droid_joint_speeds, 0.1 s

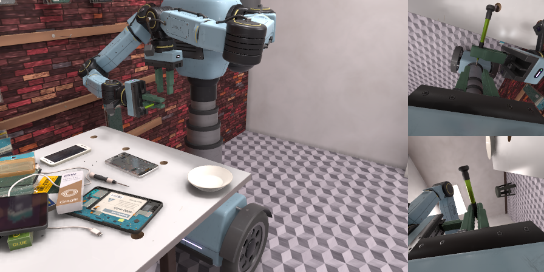R joints 40 36 -71 113 -44 24 4, 325 69 119, -5 100 1, -1 1 -100, 8. L joints 87 26 -81 128 93 -97 -75, 286 59 151, -1 0 -100, 5 -100 0, 28. Torso joints 193. Camera 1041 752 427, -75 -54 -39, -58 81 0

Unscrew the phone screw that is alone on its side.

[0.00, 0.00, 0.00, 0.00, 0.00, 0.00, 0.00, 1.00, -0.06, 0.01, -0.06, 0.01, -0.09, 0.03, 0.00, 0.87, 0.000]
